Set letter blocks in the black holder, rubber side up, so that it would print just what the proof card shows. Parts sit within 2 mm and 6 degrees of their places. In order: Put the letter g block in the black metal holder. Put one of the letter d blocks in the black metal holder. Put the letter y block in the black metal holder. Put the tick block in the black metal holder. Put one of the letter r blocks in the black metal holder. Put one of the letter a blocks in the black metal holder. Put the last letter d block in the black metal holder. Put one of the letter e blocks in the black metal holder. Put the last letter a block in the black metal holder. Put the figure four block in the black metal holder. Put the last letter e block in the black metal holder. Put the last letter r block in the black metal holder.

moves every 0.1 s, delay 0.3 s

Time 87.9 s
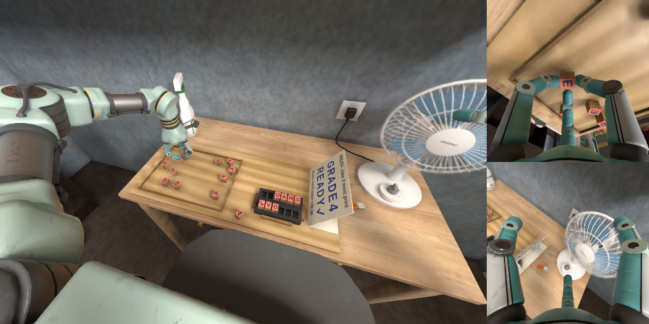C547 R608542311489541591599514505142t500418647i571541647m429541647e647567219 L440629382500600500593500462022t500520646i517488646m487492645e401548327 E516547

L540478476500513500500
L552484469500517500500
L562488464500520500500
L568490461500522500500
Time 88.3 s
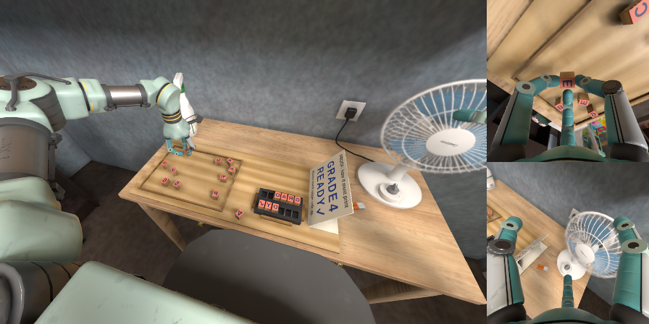C547 R608542311489541591599514505142t500418647i571541647m429541647e647567219 L448621377500600500589500454021t500520646i517488646m487492644e402543327 E516547

L570492459499523500500e537489518
L570493459499523499500e543489519
L570494459499523499500e548491519
L570496459500523499500
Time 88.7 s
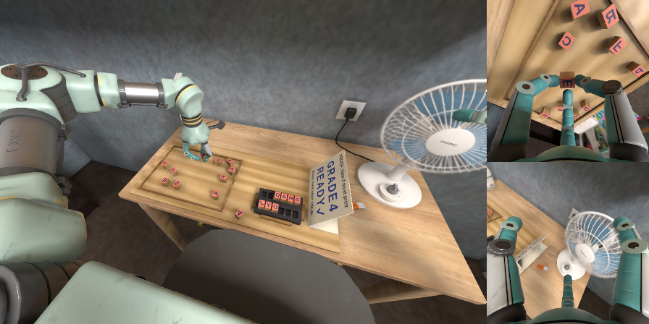C547 R608542311489541591599514505142t500418647i571541647m429541647e647567219 L470618365500600501575501434021t500520646i517488646m487492644e410540331 E516547

L569498459500523500500
L569499460500523500500
L568499461500523499500
L562501464500520499500i497506499
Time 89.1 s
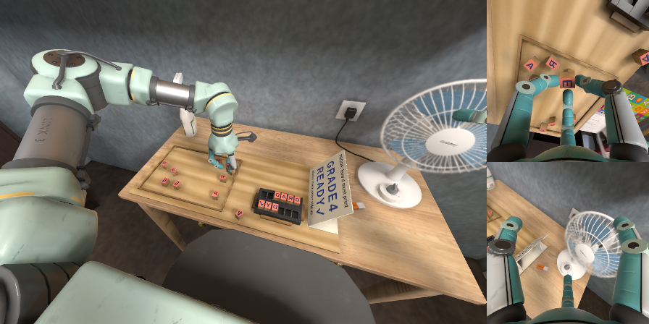C547 R608542311489541591599514505142t500418647i571541647m429541647e646567219 L494616351500600500554500416021t500520646i517488646m487492644e427537338 E516547

L553503468500517499500
L540506476500513499500
L529508482500510499500
L516512490
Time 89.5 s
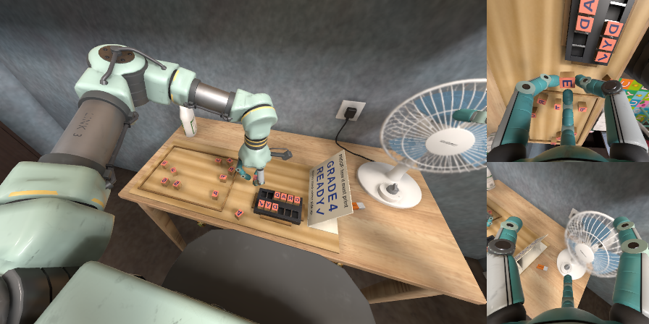C547 R608542311489541591599514505142t500418647i571541647m429541647e646567219 L515617339500600500532500405022t500520646i518489647m487492644e448537341 E516547

L506515495499503500500
L500515499
L499511499
L499506499
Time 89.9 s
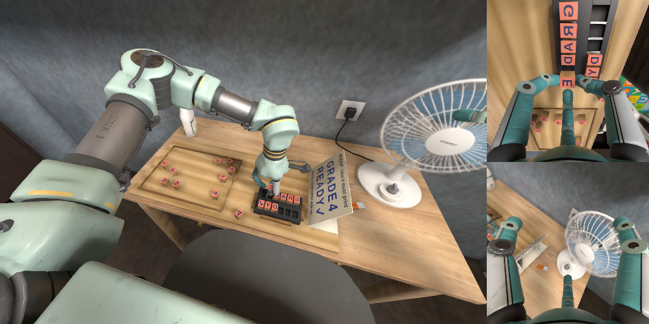C547 R608542311489541591599514505142t500418647i571541647m429541647e646567219 L523621334500600500524500403022t500520646i518489647m487492644e457539341 E516547

L499502499501500499500
hold
hold
Li495506497
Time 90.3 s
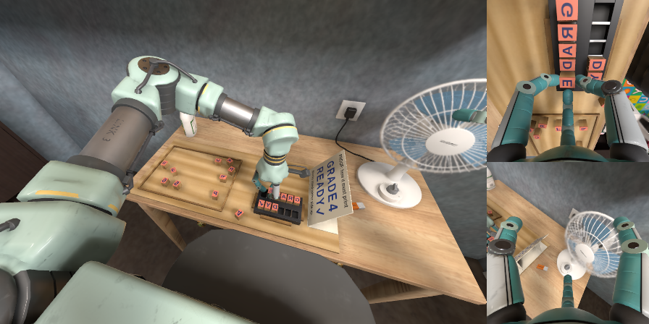C547 R608542311489541591599514505142t500418647i571541647m429541647e646567219 L524624334500600499523499403022t500520646i518489647m487492644e457542342 E516547

hold
hold
hold
L498499500
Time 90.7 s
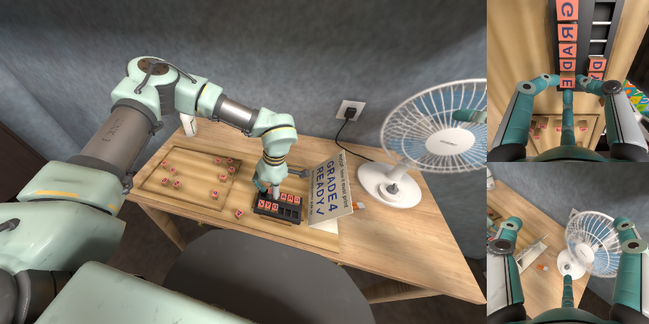C547 R608542311489541591599514505142t500418647i571541647m429541647e646567219 L523624334501600500523500403021t500520646i518489647m487492644e457542342 E516547

hold
hold
hold
L499499499500501500500
L500500498501502500500
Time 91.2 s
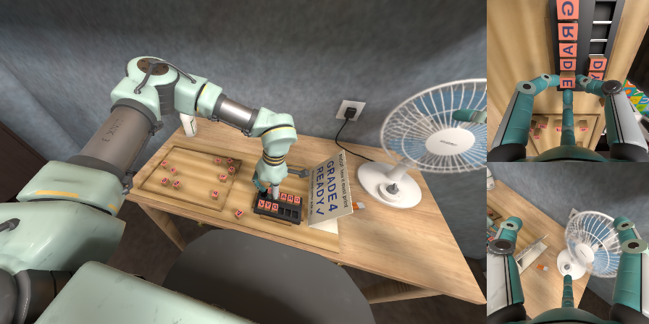C547 R608542311489541591599514505142t500418647i571541647m429541647e646567219 L523624334501600500523500403021t500520646i517489647m487492644e457542342 E516547

L500502498
L500503499
L499504500
L499504500
hold
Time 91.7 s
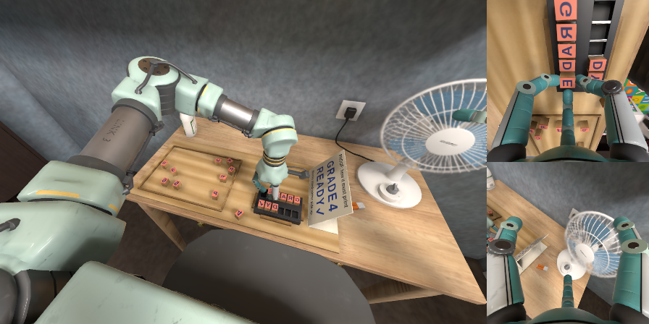C547 R608542311489541591599514505142t500418647i571541647m429541647e646567219 L523625334501600501521501402021t500520646i517489647m487492644e457542342 E516547

L499501499
hold
hold
L499502499
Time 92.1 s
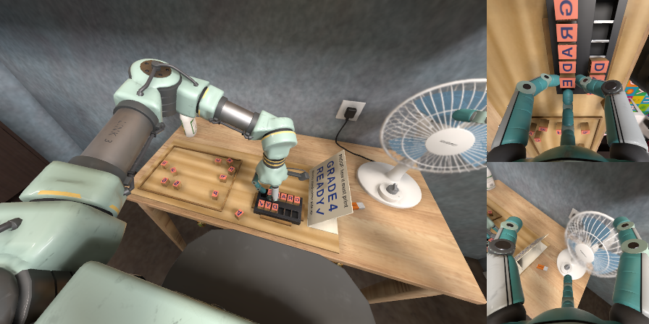C547 R608542311489541591599514505142t500418647i571541647m429541647e646567219 L523626334501600501521501402021t500520647i518489647m487492644e457543342 E516547

L499504499t500497499i497505498
L499504499t500499500i499502500
Lt500501500i501500500m499500500
Lt500502500i502499500m498499500
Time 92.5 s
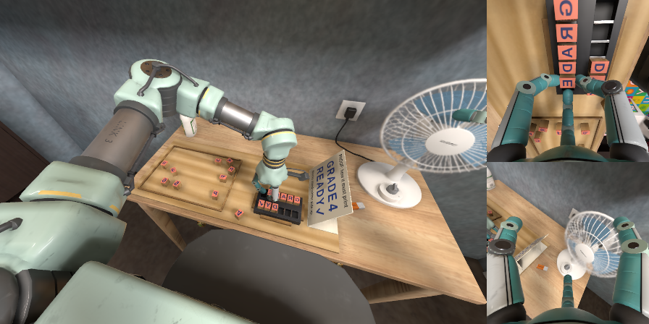C547 R608542311489541591599514505142t500418647i571541647m429541647e646567219 L524627334501600501521501402021t500520647i518489647m487492644e458543342 E516547

Lt500503499i503498499m496498500
Lt500503500i503498500
Lm497498500
Li501500500m496498501
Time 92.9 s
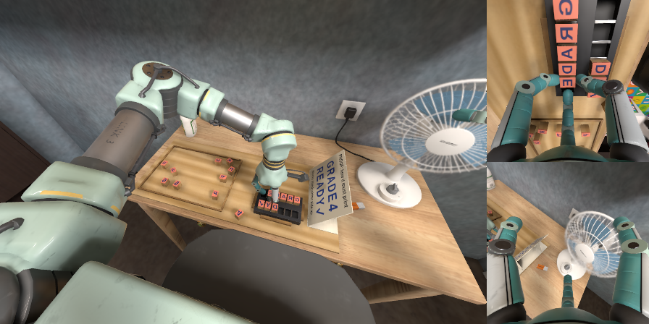C547 R608542311489541591599514505142t500418647i571541647m429541647e646567219 L524628334501600501521501402026t500522647i519488647m485492644e458544342 E516547

Lm496498502
Lm496498502
hold
L499494500
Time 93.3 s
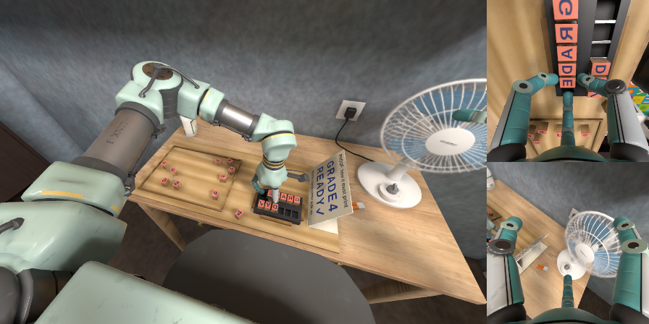C547 R608542311489541591599514505142t500418647i571541647m429541647e646567219 L524628334501600501521501402031t500524647i521487647m481489645e458544342 E516547

L498490501500499500500m499499500
L493483506500495500500
L486481512500490500500
L476480523500482500500
L468483531500475500500t500502500i502500500m499499500
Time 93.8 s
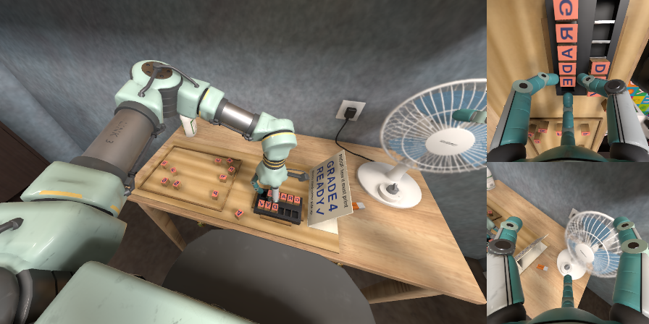C547 R608542311489541591599514505142t500418647i571541647m429541647e646567219 L523626334501600501522501402033t500524647i521487647m479488646e457542342 E516547

L458488542500467499500
L452492550500462499500
L446496555499458500500
L446498555499457500500
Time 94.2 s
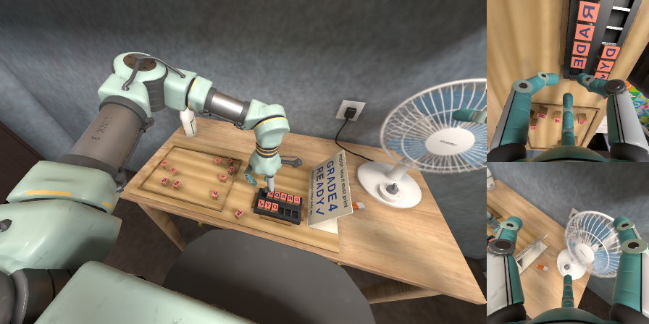C547 R608542311489541591599514505142t500418647i571541647m429541647e646567219 L516620342500600501542501409035t500525647i522487647m478487646e446539341 E516547

L451501550500461500500
L458504543500466500500
L467508532500474501500
L475510523500481501500
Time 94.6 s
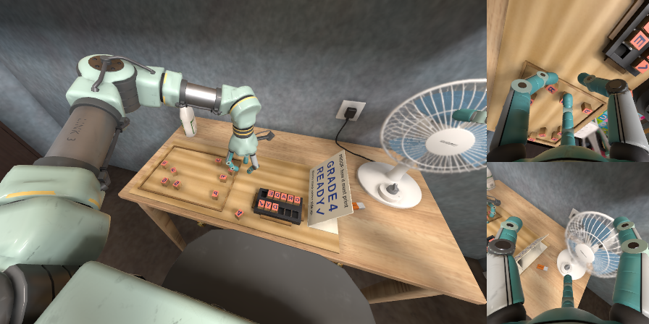C547 R608542311489541591599514505142t500418647i571541647m429541647e646567219 L499619361501600500580499440037t500526647i523487647m477487646e432541340 E516547

L485508513501489501500
L493504506501495500500
hold
hold
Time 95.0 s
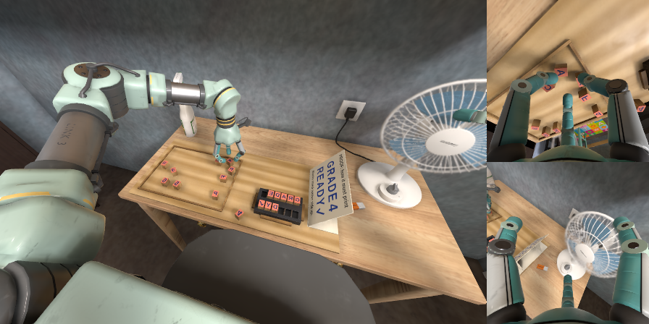C547 R608542311489541591599514505142t500418647i571541647m429541647e646567219 L488622372500600500594500467037t500526647i523487647m477487646e428544339 E516547

hold
hold
hold
L500499499
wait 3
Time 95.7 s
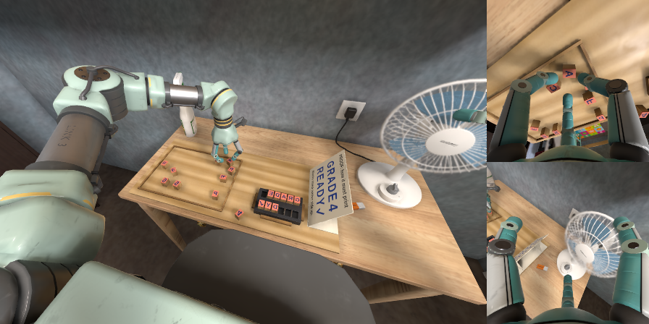C547 R608542311489541591599514505142t500418647i571541647m429541647e646567219 L487623373500600500595500469037t500526647i523487647m477487646e428545339 E516547

L500504499500499500500
L500509498
L500515498
L499516498500499500500
L499514499
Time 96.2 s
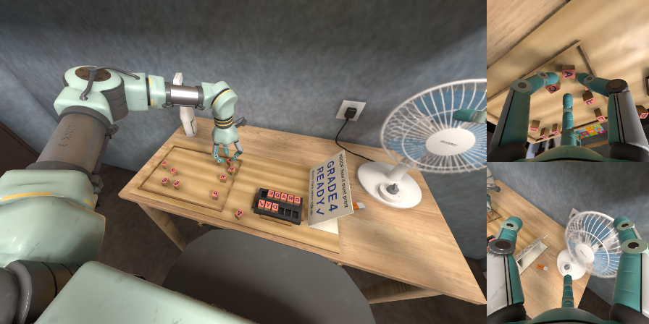C547 R608542311489541591599514505142t500418647i571541647m429541647e646567219 L487624373500600500595500470037t500526647i523487647m477487646e428545339 E516547

L499510499t500495500i496502500m503502500
L499505499t500494500i495502500m504503500
Li495502500
Lt500496500i495503500m504502500
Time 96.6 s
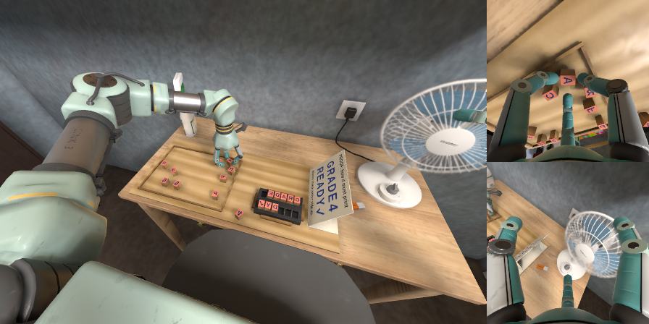C547 R608542311489541591599514505142t500418647i571541647m429541647e646567219 L487630373500600500596500470036t500526647i523487647m478487646e429549340 E516547

Lt500498499i498502499m502501499
Lt500496498i496503497m503502498
hold
L499494499t500495498i495504498m503502499
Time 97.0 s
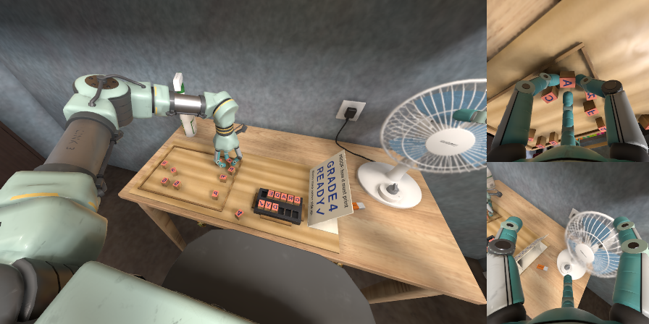C547 R608542311489541591599514505142t500418647i571541647m429541647e646567219 L487630373500600500596500470026t500521647i519489647m482490646e429549340 E516547

L500488499500499500500t500496499
L504479494500493500500i496505499
L510473487500486500500
L519474478500476500500
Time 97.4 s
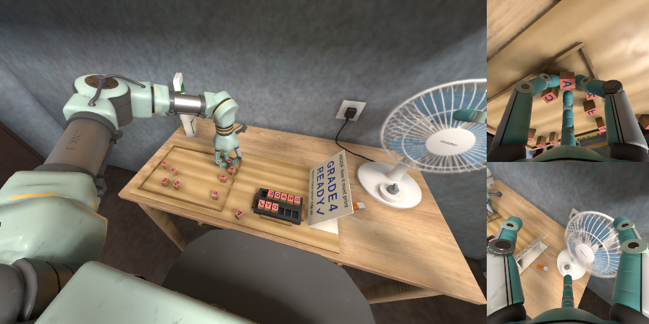C547 R608542311489541591599514505142t500418647i571541647m429541647e646567219 L487629373500600500596500471023t500520646i517488646m485492645e429548339 E516547

L526479470500467500500
L534486462500457500500
L540489455500450500500
L544491451500444500500
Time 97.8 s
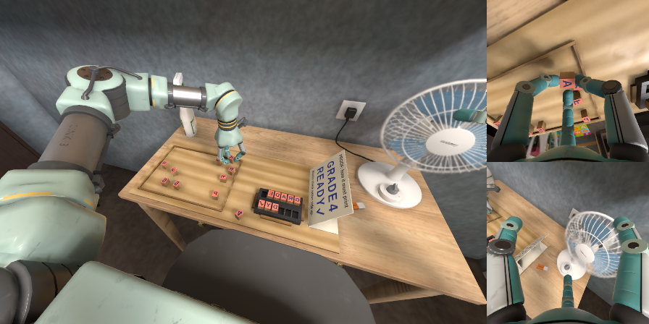C547 R608542311489541591599514505142t500418647i571541647m429541647e646567219 L493621367500600500600500494022t500520647i517488647m486492645e430544339 E516547

L546493448500442500500
L546494448500440500500
L546496448499440500500i497506498
L546497448499440500500
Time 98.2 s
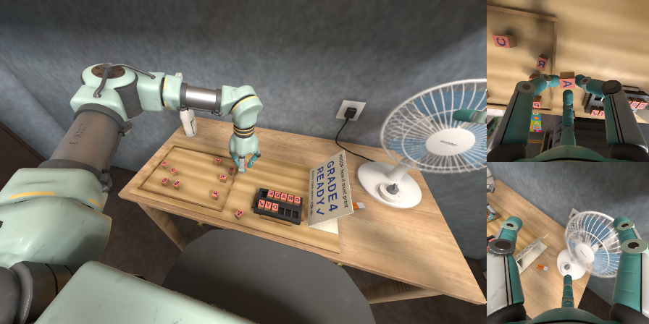C547 R608542311489541591599514505142t500418647i571541647m429541647e646567219 L507618351500600501585500552022t500520647i517488647m486492645e439545341 E516547

L546498449500441500500
L542500452500446500500
L536501459500453499500
L527504468500463499500
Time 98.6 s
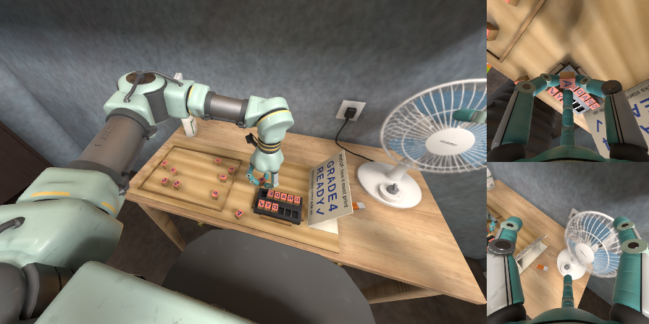C547 R608542311489541591599514505142t500418647i571541647m429541647e646567219 L523617334499600500532500595022t500520647i518489647m486492645e454550343 E516547

L520507476500472499500
L511511486500483500500
L505514493
L500514498
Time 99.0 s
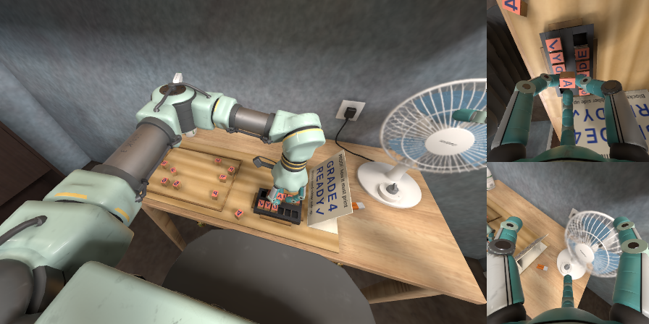C547 R608542311489541591599514505142t500418647i571541647m429541647e646567219 L534618322500600500484500599022t500520647i518489647m486492645e467555342 E516547

L499512499
L498507499
hold
hold
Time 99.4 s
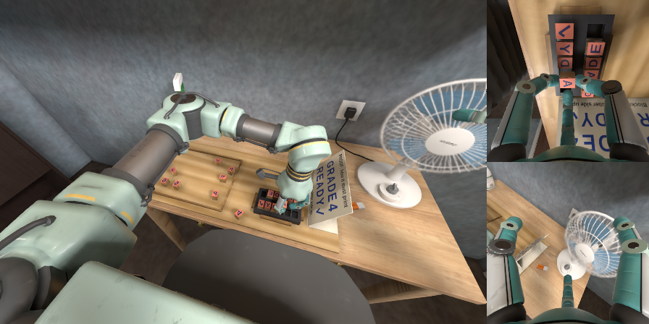C547 R608542311489541591599514505142t500418647i571541647m429541647e646567219 L536623320499600500477500597022t500520647i518489647m486492645e469560341 E516547

L499499500
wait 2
L498499498
L497499497501501500500
L496500497501502500500
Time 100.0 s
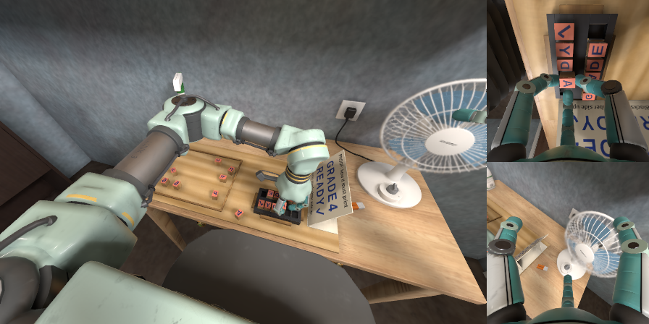C547 R608542311489541591599514505142t500418647i571541647m429541647e646567219 L536624320499600500477500597022t500520647i518489647m486492645e469560341 E516547

L496501497
L497502498
L498503498
L499504499
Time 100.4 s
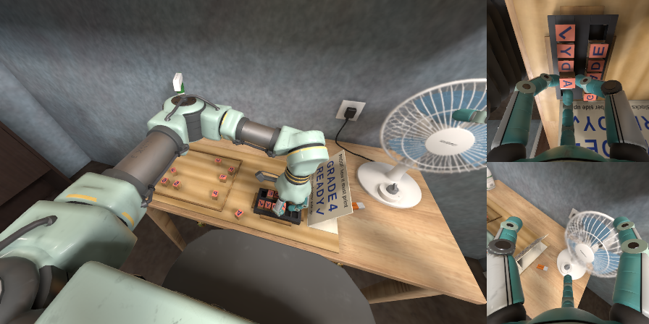C547 R608542311489541591599514505142t500418647i571541647m429541647e646567219 L535625319499600501479499598022t500520647i518489647m486492645e469560341 E516547

L499504499
hold
L499501500
hold
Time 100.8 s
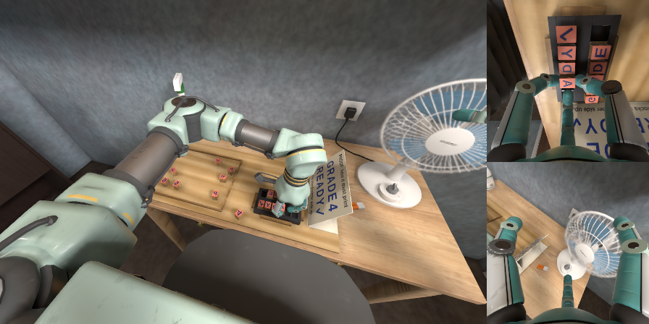C547 R608542311489541591599514505142t500418647i571541647m429541647e646567219 L535626319499600501479499598022t500520647i518489647m486492645e469561341 E516547

hold
hold
hold
hold
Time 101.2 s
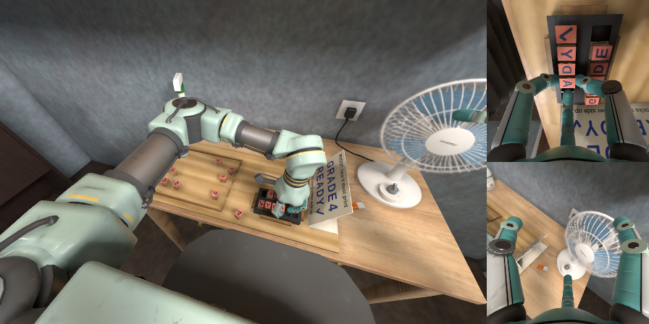C547 R608542311489541591599514505142t500418647i571541647m429541647e646567219 L535627319499600501479499598022t500520647i518489647m486492645e469562341 E516547

hold
hold
L498498500
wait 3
L499501499
L499503499t500497499i498504499
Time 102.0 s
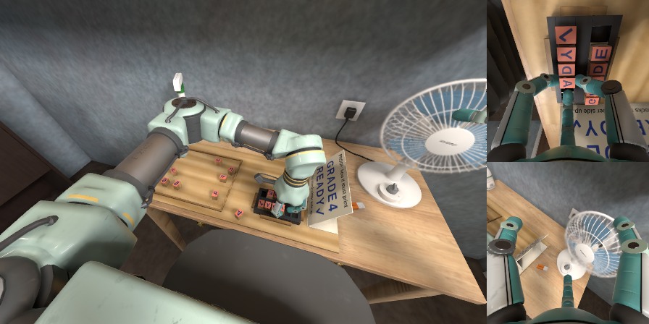C547 R608542311489541591599514505142t500418647i571541647m429541647e646567219 L534627319499600501479499598022t500520647i518489647m486492645e468562341 E516547

Lt500499500i499501500
Lt500501500i501500500m499500500
Lt500502500i502499500m498499500
Lt500504499i503499499m496498500
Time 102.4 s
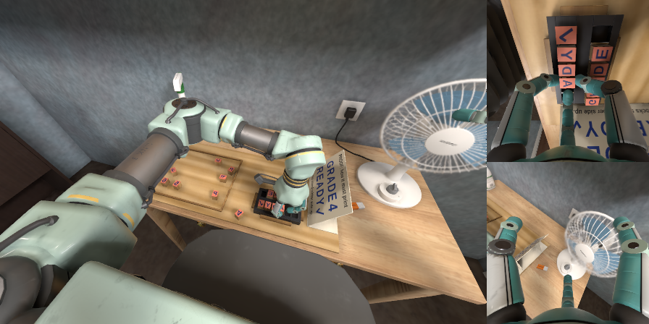C547 R608542311489541591599514505142t500418647i571541647m429541647e646567219 L534628319499600501479499598023t500520647i518488647m486492645e468562341 E516547

Lt500504500i503499500
hold
L499499500i501500500m497498501
hold
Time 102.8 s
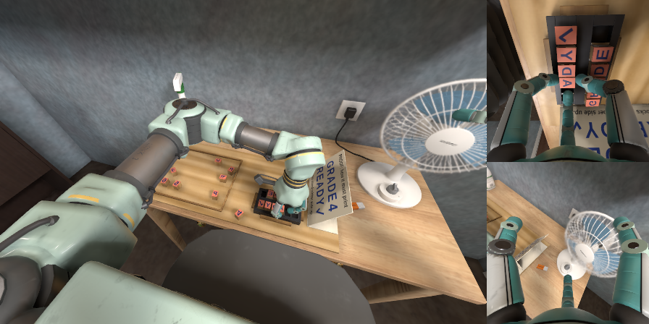C547 R608542311489541591599514505142t500418647i571541647m429541647e646567219 L534628319499600501479499598029t500524646i521487647m483491645e468562341 E516547

Lm497498502
L499498499
L499494499
L498490499500501500500
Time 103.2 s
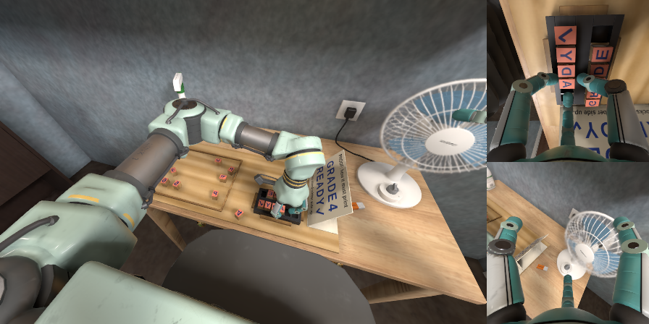C547 R608542311489541591599514505142t500418647i571541647m429541647e646567219 L534628319499600501479499598033t500525647i521487647m480489646e468562341 E516547

L492484499500503500500
L483481498500507500500
L472481496500511500500m499499500
L462485495500516500500t500501500i502500500m498499500
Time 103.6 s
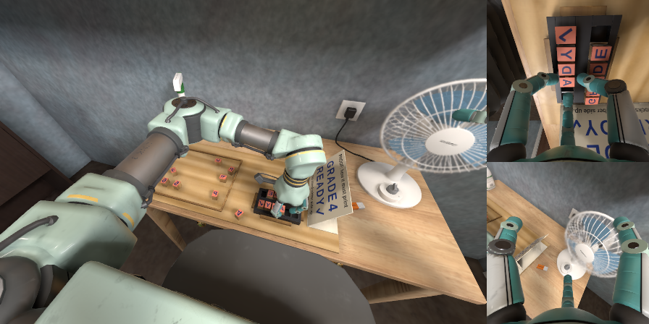C547 R608542311489541591599514505142t500418647i571541647m429541647e646567219 L534625319499600501480499598034t500525647i521487647m479488647e468560341 E516547

L450491494500520500500
L442495494499524500500m499499500
L443499493499523500500
L450502494499521500500
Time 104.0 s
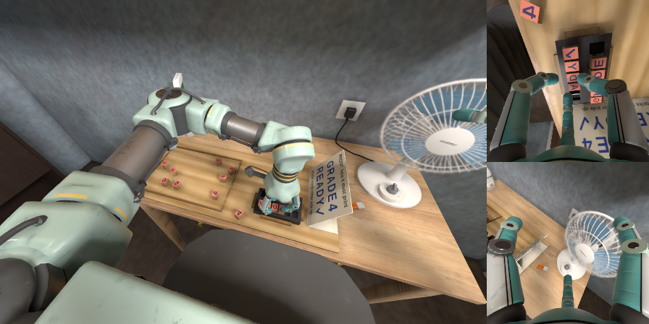C547 R608542311489541591599514505142t500418647i571541647m429541647e646567219 L523620318500600501496499600036t500526647i523487647m478487647e458556343 E516547

L461506495500516500500
L471507497500512500500
L483506497500507501500
L491503498
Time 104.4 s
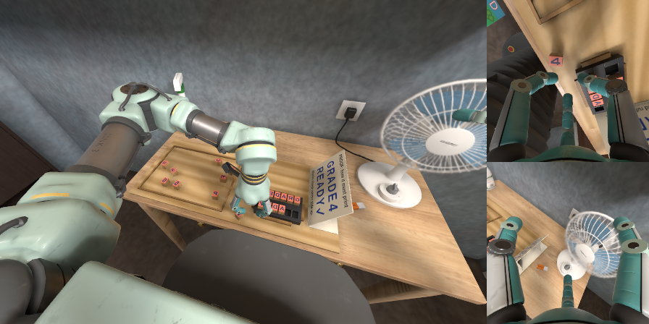C547 R608542311489541591599514505142t500418647i571541647m429541647e646567219 L506621316500600500521500598037t500526647i523487647m477487647e441554342 E516547

hold
L499499500500500500500
hold
L499500500
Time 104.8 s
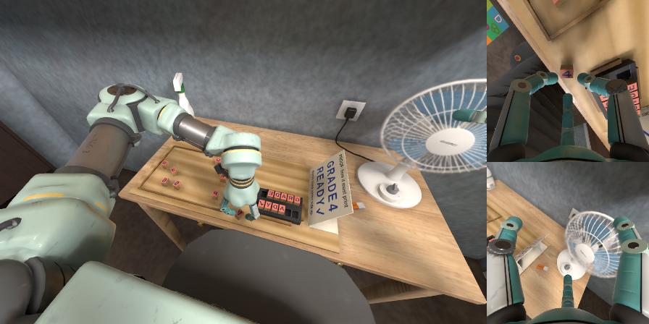C547 R608542311489541591599514505142t500418647i571541647m429541647e646567219 L501623316499600500527500596037t500526647i523487647m477487647e437554342 E516547

L499504499
L499510498500499499500
L500515498
L500517499
L500514499500499500500
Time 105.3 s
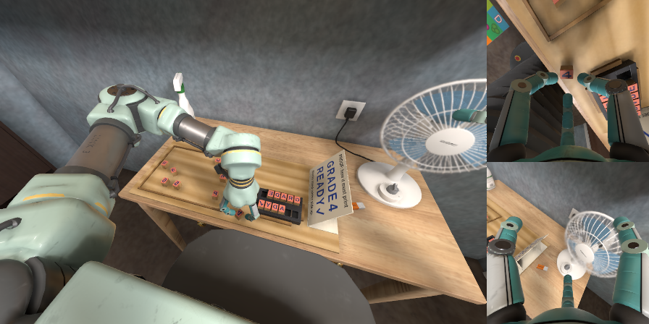C547 R608542311489541591599514505142t500418647i571541647m429541647e646567219 L501624316500600500527500596037t500526647i523487647m477487647e437555342 E516547

L499510499t500495500i496502500m504502500
L499506499t500494500i495502500m504503500
Lt500494500i495502500m504503500
Lt500496500i495503500m504503500
